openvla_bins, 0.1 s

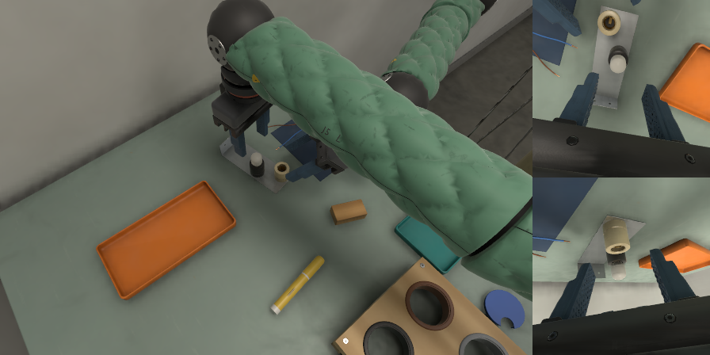R 51 -33 625, -68 36 64, -2 86 -51, 61. L -26 -69 592, 1 52 86, -64 66 -39, 49. Camera 586, -1 -51 -86

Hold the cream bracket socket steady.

127 129 131 128 128 128 142 129 129 130 128 129 129 113
